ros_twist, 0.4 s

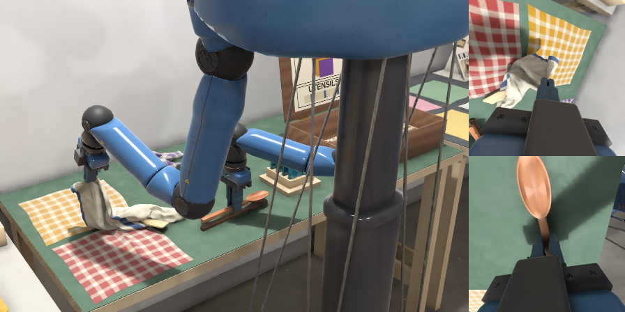R 370 -11 840, 2 0 -100, -100 -5 -2, 13. L 549 345 970, 47 0 -88, 88 0 47, 2. Base. Camera -818 840 1678, 74 -53 -42, -59 -81 -1

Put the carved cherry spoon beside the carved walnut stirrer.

right_twist: {linear: {x: 0.003, y: -0.001, z: -0.025}, angular: {x: 0.00, y: 0.00, z: 0.00}}
right_gripper: {position: 0.009}
left_twist: {linear: {x: 0.000, y: 0.000, z: 0.000}, angular: {x: 0.00, y: 0.00, z: 0.00}}
left_gripper: {position: 0.003}
cmd_vel: {linear: {x: 0.000, y: 0.000}, angular: {z: 0.000}}
